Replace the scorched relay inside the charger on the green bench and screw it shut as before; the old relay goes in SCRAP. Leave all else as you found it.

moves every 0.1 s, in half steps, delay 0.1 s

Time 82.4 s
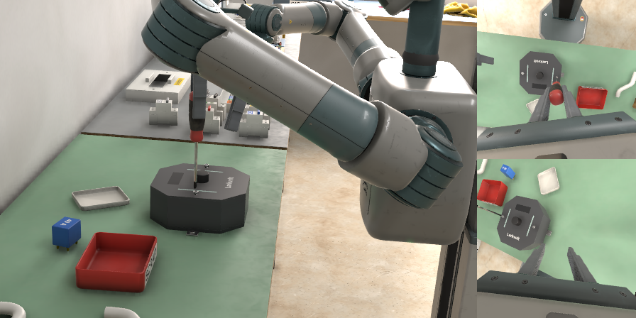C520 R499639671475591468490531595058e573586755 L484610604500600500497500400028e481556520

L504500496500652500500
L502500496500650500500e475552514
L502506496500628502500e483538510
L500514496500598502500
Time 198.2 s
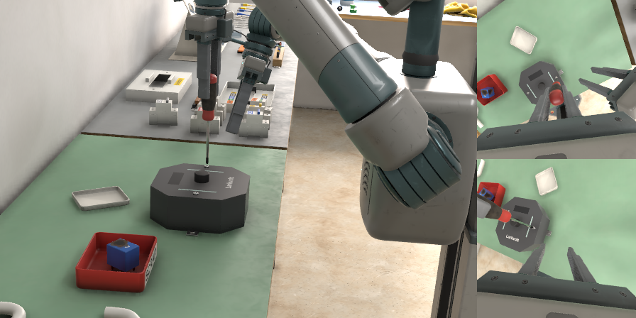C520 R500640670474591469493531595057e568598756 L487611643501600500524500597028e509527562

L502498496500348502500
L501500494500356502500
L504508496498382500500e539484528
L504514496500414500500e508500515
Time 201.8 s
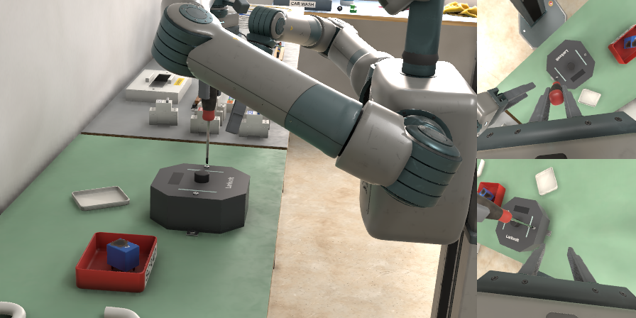C520 R500640670474591469493531595057e568598756 L488610643500600500457500410028e481564560

L502494500500358500500
L502496500500350500500
L500498500500348500500
L500498500502348500500e522456496
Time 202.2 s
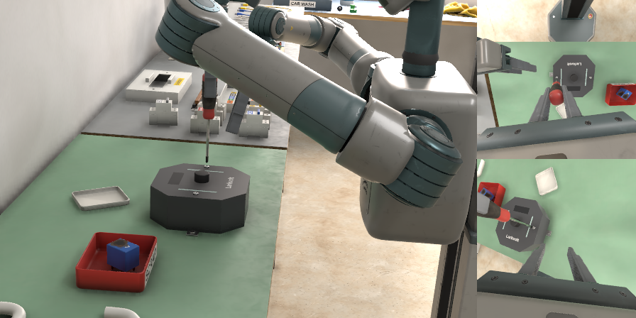C520 R500640670474591469493531595057e568598756 L488610643500600500526500404028e484558560

L500500500502348500500
L500498498502348500500
L500498496500346500500
L500498496500346500500e532450501
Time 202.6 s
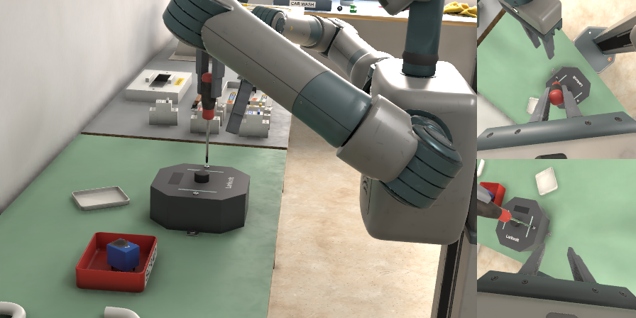C520 R500640670474591469493531595057e568598756 L487610643500600500589500455028e488550558

L500498496500346500500
L500498496500348500500
L500498496500348500500
L500498496500348500500e541450508
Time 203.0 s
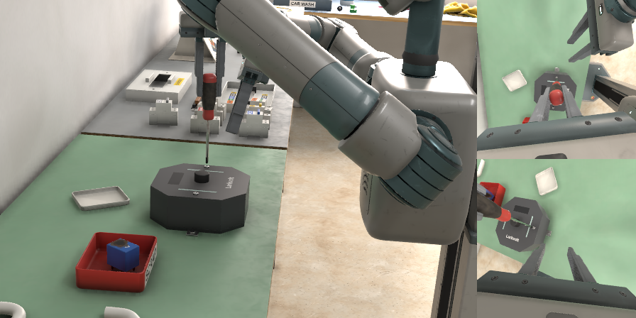C520 R500640670474591469493531595057e568598756 L487610643500600500589500546028e493542558

L500500496500348500500
L502498496500348500500
L504500496500348500500
L504498496500348500500e558448520
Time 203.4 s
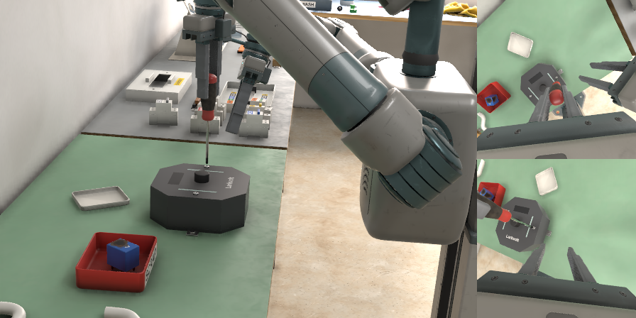C520 R500640670474591469493531595057e568598756 L487611643501600500526499597028e500534559

L502498496500348502500
L502498496500348502500
L504498496500350500500
L504506496500372500500
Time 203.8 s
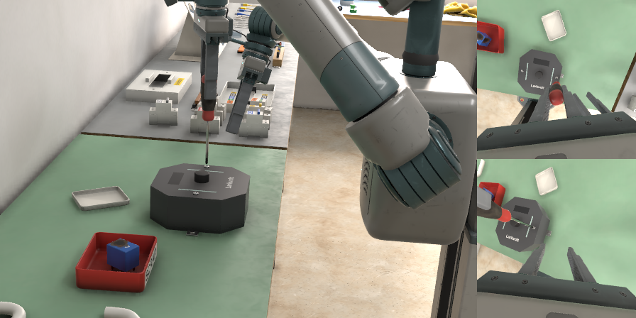C520 R500640670474591469493531595057e568598756 L487611643500600500455500589028e511526562

L502514496500402500500
L502516496498440500500
hold
L502506498500488500500
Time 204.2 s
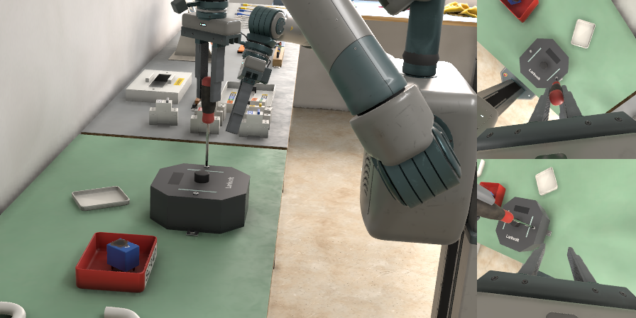C520 R500640670474591469493531595057e568598756 L487612643500600500421500561028e516523565

hold
hold
hold
L502504498500544500500
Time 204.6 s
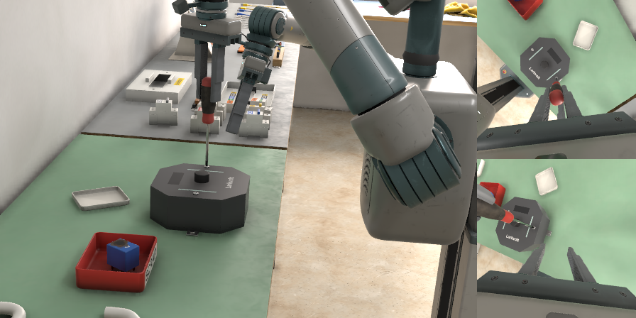C520 R500640670474591469493531595057e568598756 L487612643500600500420500560028e516523565

L502506498500586500500
L500506498500622500500
L500506498500636500500
L500506498500640500500
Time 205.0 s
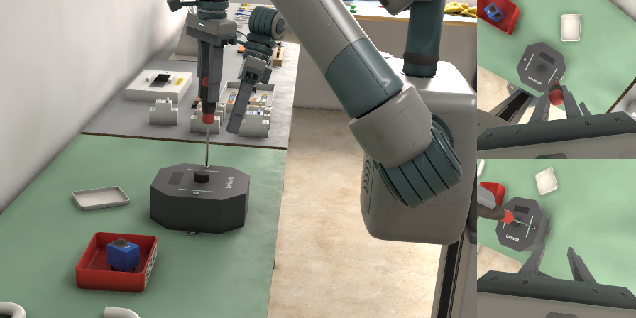C520 R500640670474591469493531595057e568598756 L487612643500600500460500592028e509527562

L500506500500642500500e438552484
L500506500500642500500
L500506500500642500500
L500506500502642498500
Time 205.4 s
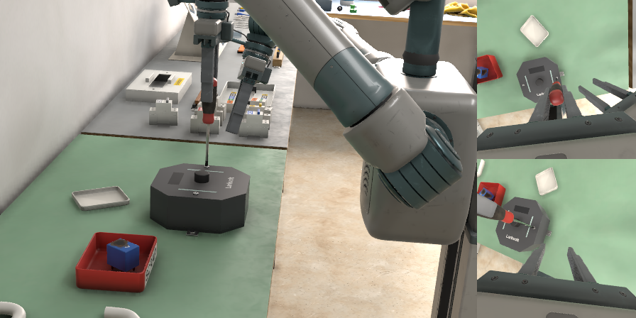C520 R500640670474591469493531595057e568598756 L487613643499600499534501594028e501534560

L500504498502642498500e449558491
L500504498502642498500
L502504500502642500500
L504506500502642500500
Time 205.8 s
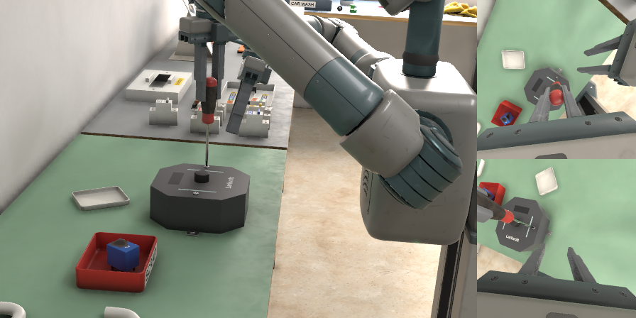C520 R500640670474591469493531595057e568598756 L487613643500600500590500544028e494542558

L504506500502642500500
L502504498502642500500e464554502
L502504498502634500500
L502504498502600500500
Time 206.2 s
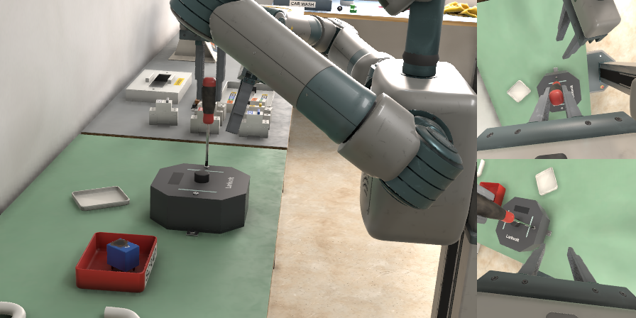C520 R500640670474591469493531595057e568598756 L487613643500600499596500471028e488550558

hold
hold
hold
hold
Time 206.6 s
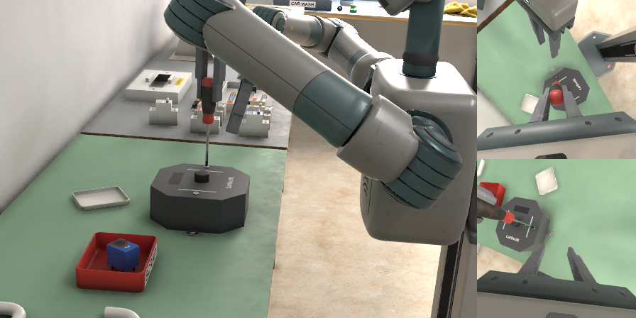C520 R500640670474591469493531595057e568598756 L487613643499600500586500448028e487552559

hold
L500504498502538500500
L502504498502574500500
L502504498502604500500
L502504498502608500500
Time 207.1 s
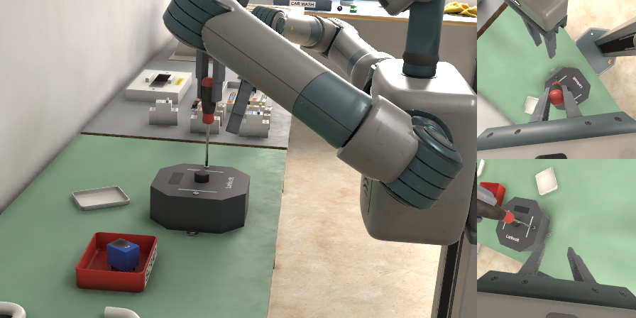C520 R500640670474591469493531595057e568598756 L488613643499600500573500432028e485555559

L502504498502582500500
hold
hold
L500504500500510500500
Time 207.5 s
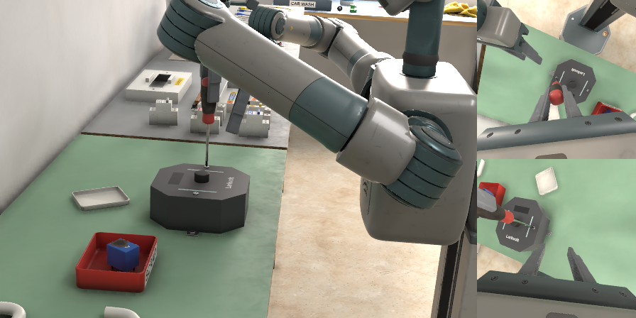C520 R500640670474591469493531595057e568598756 L488613643499600500540500408028e484558559

hold
hold
hold
L502498498502492500500
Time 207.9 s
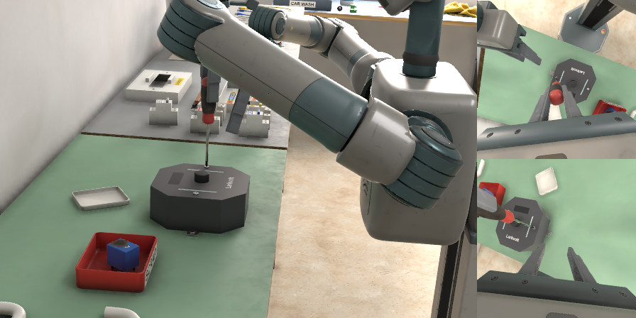C520 R500640670474591469493531595057e568598756 L488613643500600499539499408028e484558560

L502490498502480500500e504490498
L502476498502478500500e510480499
L502458498
L500438498502494502500
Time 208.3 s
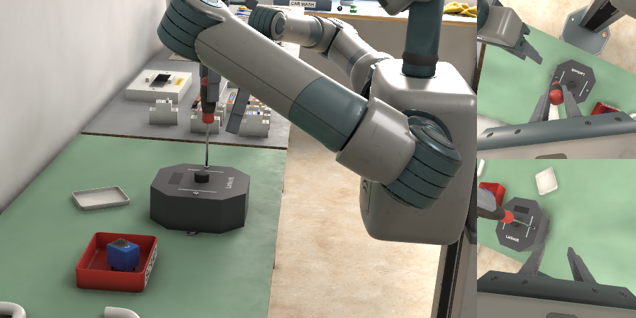C520 R500640670474591469493531595057e568598756 L487610643500600500547500412028e485555559

R500496500 L492430497505496506500
R481490508500504498500e492494499 L470446497510494515500
R456480520497506494500e477490494 L446470499515492527500
R425468533497512490500e459482490 L428492499517490534500
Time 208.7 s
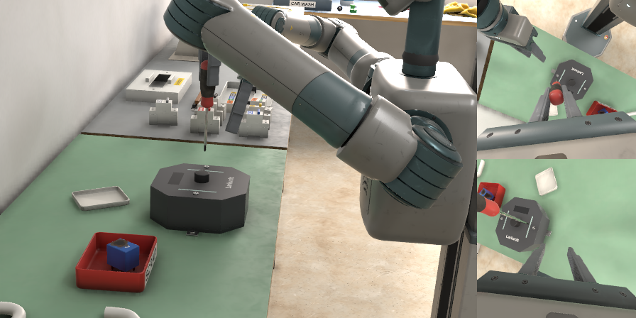C520 R498639672474591469495531595057e567597756 L484602644494600504550506414028e487551557

R402460544497514486500 L419504498520488538500
R390456551497516486500 L419510498520486540500
R385452554497516486500 L419510498522486540500
R385450554495518486500 L419510498522488540500
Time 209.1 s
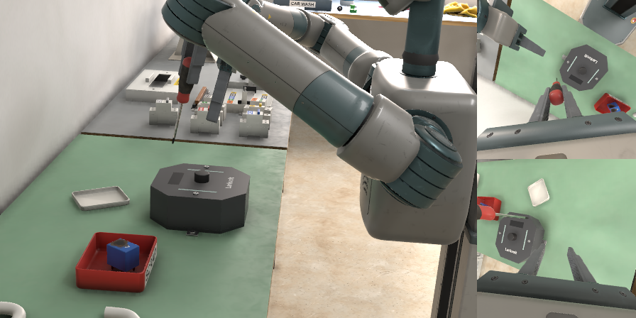C520 R483634678478592468503533594057e557594753 L472603644475596512552524418028e486549550

R383450554495518486500 L419508498522488540500
R382448544494520484500 L419508496522488540500
R381446532496520484500e401462451 L419506496522486540500
R384440503496522482500 L421506496522486540500
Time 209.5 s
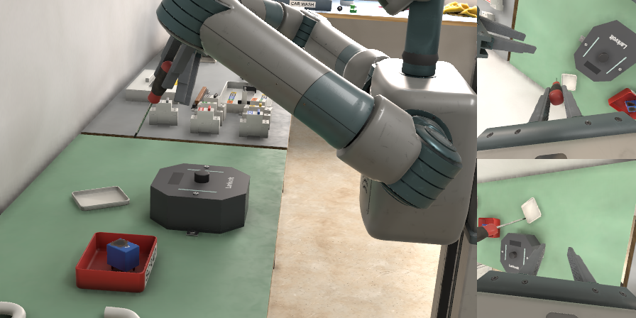C520 R462625687484593466517536592057e543591748 L457605644451585521550547427028e485549544

R389436475496522482500 L421504496522486540500
R404434439494524482500 L423504495520488540500
R417436412494522482500 L425504495520488540500e491514493
R433440392494522482500 L435502494517490534500e492516497
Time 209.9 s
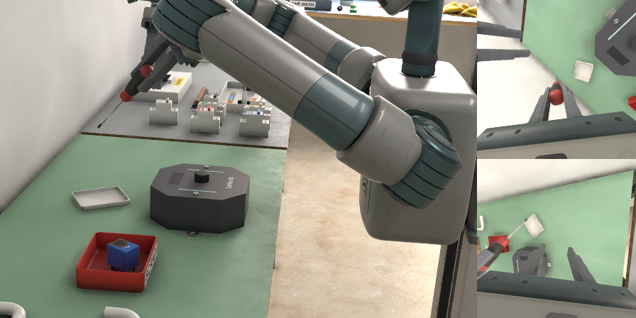C520 R446615681490593465532536587057e525583736 L444606644432569526542565437028e484551541

R442442383496520482500 L447500495517492528500e492516499
R448444379496520484500 L465498495512494519500
R448446377494520484500
R452468378495518486500
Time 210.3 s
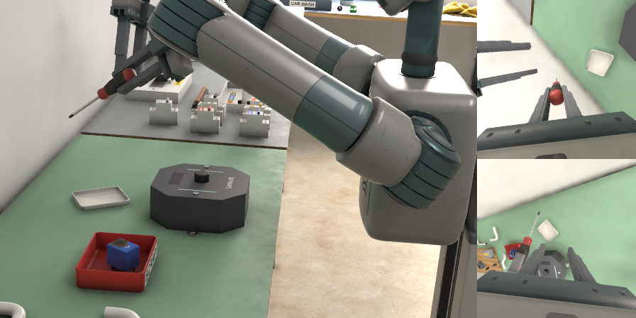C520 R437608666495593463543535583057e511575721 L437607643424558528536574443028e483552541

R461496385495516486500
R473532408
R486552435
R496546464
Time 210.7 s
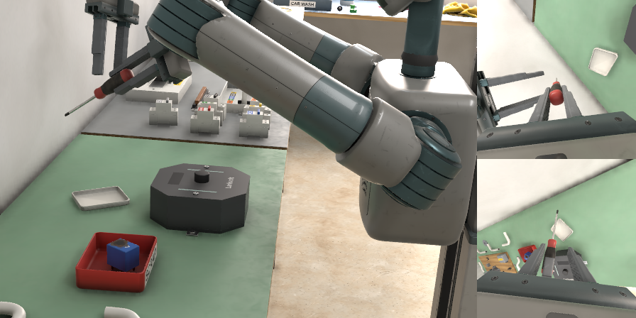C520 R430607649499592462552533578057e502575711 L437606643423557528536575444028e483553541

hold
hold
hold
hold
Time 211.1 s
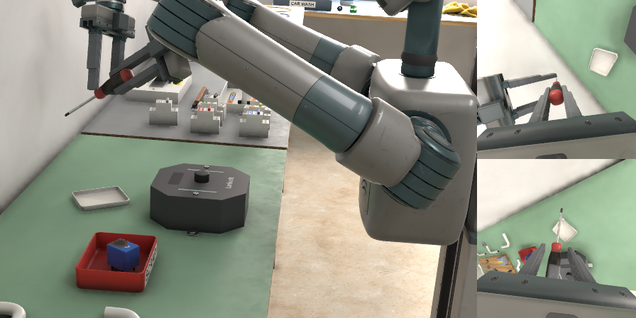C520 R430612646498592461552534578057e502577711 L437606644423558528536575444028e483552541

R502498498500502500460
R502498498500502500460
R502498498500500500460
R502498500500500500472
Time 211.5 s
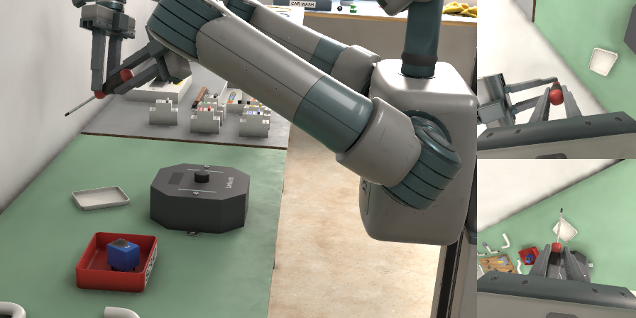C520 R430612646498592461553534578027e502577711 L437607644423558528536575444028e483553541

hold
hold
R504498500 L502498496500498502525
hold
hold
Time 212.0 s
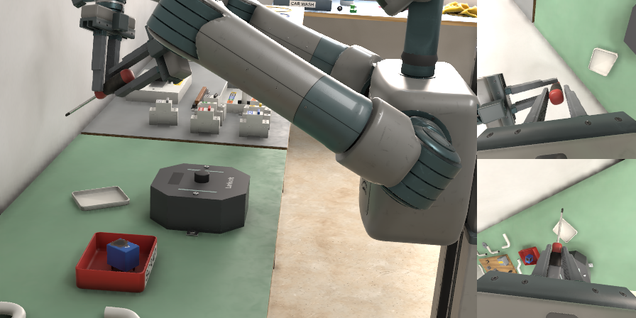C520 R430612646498592461553534578027e502577711 L437606643423557528536575444053e483553541

hold
L512490495
L529478489
L552458481
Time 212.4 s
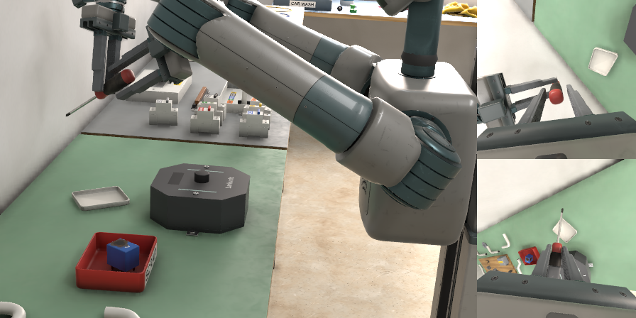C520 R430613646498592461553534578027e502577711 L438606643423557528535575444053e483552541

L576442472
L591432467
L599428464
R502502502502496502500 L593432467500500500536
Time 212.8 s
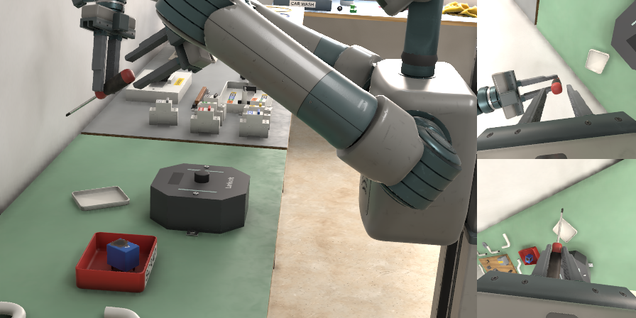C520 R430612646498592461553534578027e502577711 L452595638423557528535575444054e488544537

R499510512503488506500 L583438470
R498520524503478512500 L562454476
R498530536504468516500 L537472484
R498536542504460520500 L517488492
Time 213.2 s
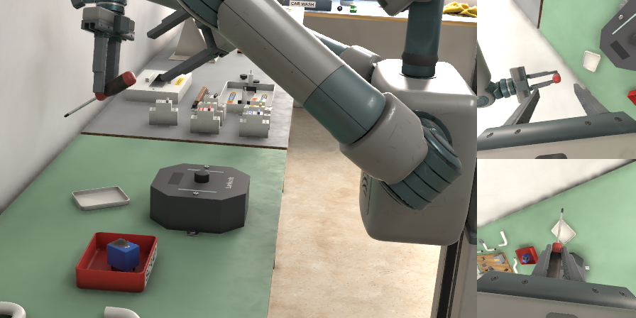C520 R430615649497593462544535583027e503579713 L461588635423557528535575444089e493537535

R497542547506456522500
R497542547506456522500
R499540546506456522500
R499540546506456522500
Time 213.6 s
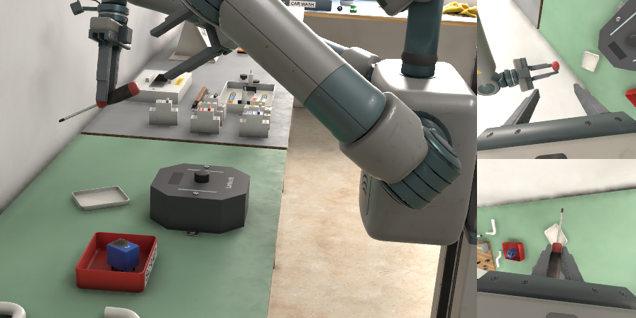C520 R429622657496593464518536591027e505584717 L462588635423557528535575444089e493537535

R499540548506456522500e514524525
R497542549506456522500
R497540549506456522500
R497540547506456522500
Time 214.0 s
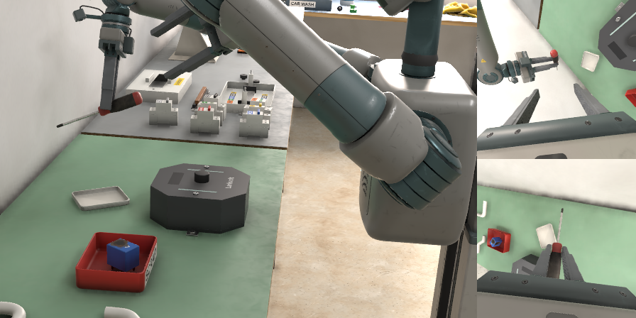C520 R428630666493594466488533594027e508588722 L462588635423557528535575444089e493537535

R499540546506456522500
R499542546506456522500
R497540547506456522500
R497540547506454522500
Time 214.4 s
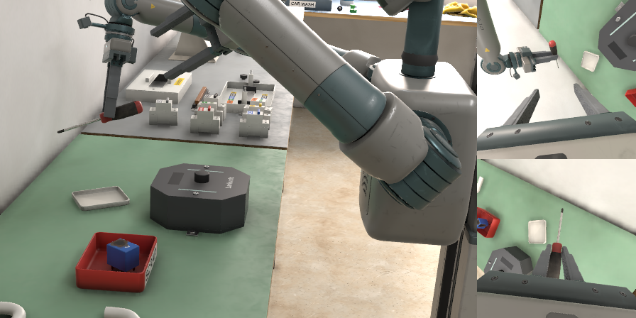C520 R428636672491594467465528589027e511592726 L462588635423557528535575444089e493537534

R497540547506456522500
R497540547506456522500
R497540547506456522500
R499540548506456522500
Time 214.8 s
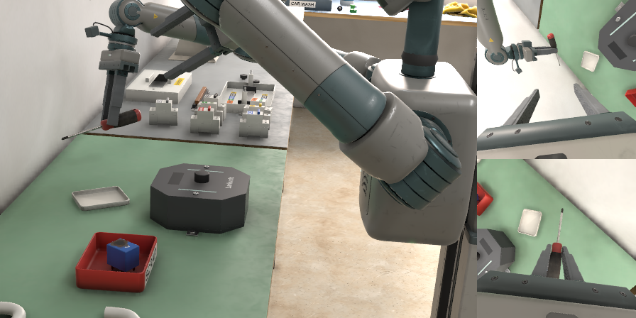C520 R427643680488594467441520578027e514597730 L462588635423557528535575444089e493537534

R499542546506456522500
R497550547506456522500
R497560547506456522500
R496572545506456520500
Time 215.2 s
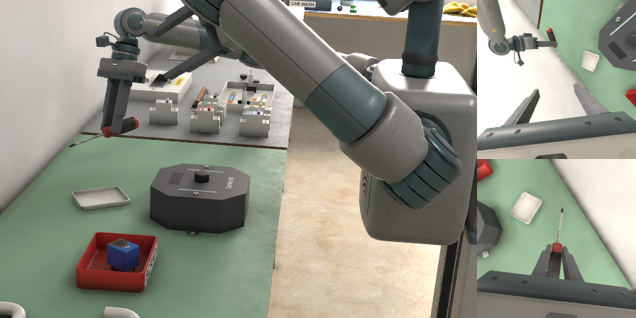C520 R426652689485593467420508560027e517602733 L462588634423557528535575444089e493537534

R498584542504460520500
R499582532504466516500
R500572522503478512500
R501548510
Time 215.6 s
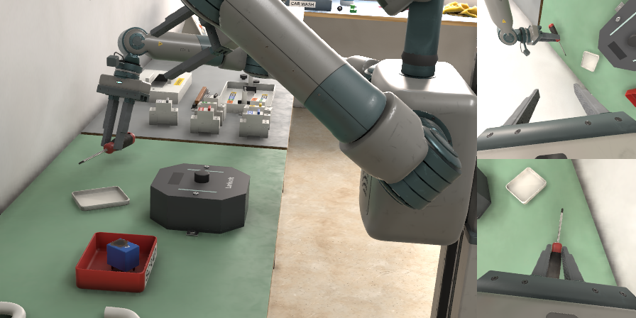C520 R425664694483592465411501545027e520609735 L462588635423557528535575444089e493537534

R502526504
hold
hold
hold
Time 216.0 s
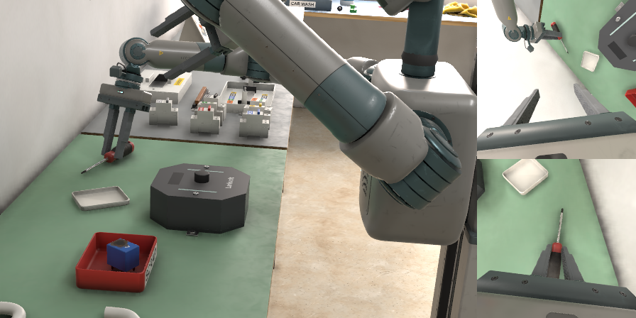C520 R426668695483592466410500544027e521611735 L462588635423557528535575444089e493537534

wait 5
R502494498500500500530
hold
hold
hold
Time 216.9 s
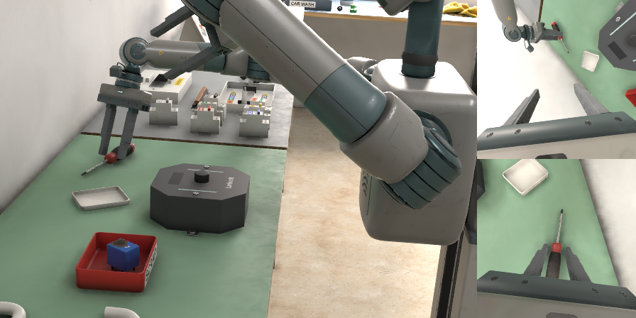C520 R426667694483592466410500544057e520611735 L462588634423557528535575444089e493537534

R502488498
R502472498
R504446500500500500507e494474497
R507420505e498460500
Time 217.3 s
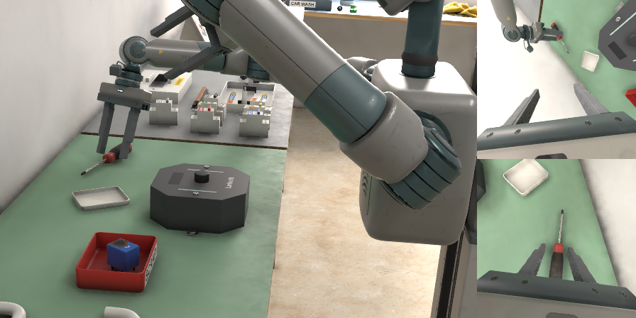C520 R426665695483592466410500544059e520609735 L462588635423557528535575444089e493537534

R512396517500500500515
R519382532
R522382538500500500510
R522394538
